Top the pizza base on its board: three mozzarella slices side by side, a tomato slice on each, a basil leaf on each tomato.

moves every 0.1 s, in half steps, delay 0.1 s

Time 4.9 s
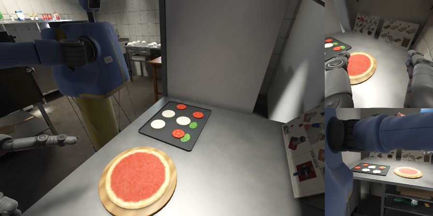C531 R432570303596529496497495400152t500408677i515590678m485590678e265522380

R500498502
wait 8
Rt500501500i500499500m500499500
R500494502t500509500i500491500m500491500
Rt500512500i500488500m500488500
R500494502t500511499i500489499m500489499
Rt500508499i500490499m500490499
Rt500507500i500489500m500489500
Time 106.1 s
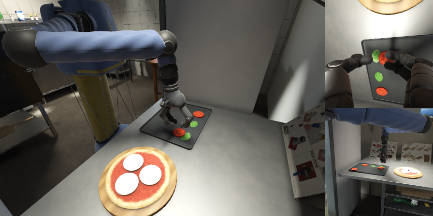C531 R514609386516598488424520562028t500474658i515524660m485525660e398515373

R520532523523504527500e601474536
R518536521520504525500e597476539
R513542516513502516500e574484533
R508538511505500507500e548496521
R503520506502500502500e524498512
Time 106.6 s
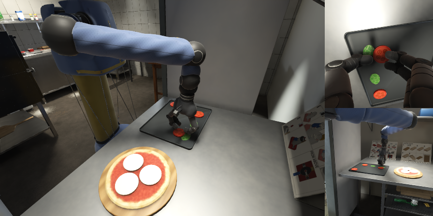C531 R519620393490599509426487565028t500474658i515524660m485525660e422508381

hold
hold
hold
hold
hold
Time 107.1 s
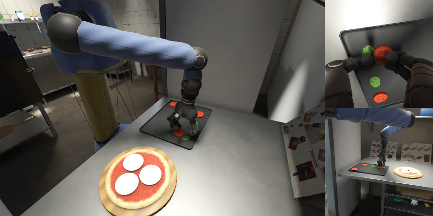C531 R520623393489599510426485565028t500474658i515524660m485525660e424508383

R501496504
hold
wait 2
R500504502500502502500
R502510502503502504500e526502512
R503514504503502504500e527496514
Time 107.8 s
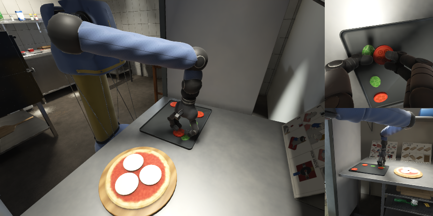C531 R520624393489599510426485566028t500474658i515524660m485525660e425508383

R502510502501502504500e527496514
R498504502500502502500e518500509
R498500502
hold
hold
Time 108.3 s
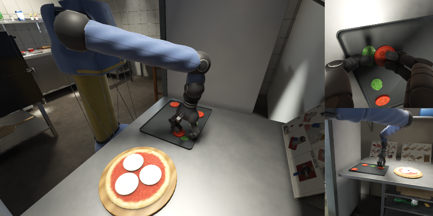C531 R521626393487598512428482567028t500474658i515524660m485525660e429506385

hold
hold
R498498502
R496502503
R497504505
R497506505
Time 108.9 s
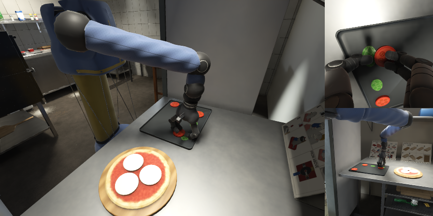C531 R521627393486598512428482566028t500474658i515524660m485525660e429507385

R499506504
R497508505t500500501
R497506505t500499502i500501500
hold
Ri500501501
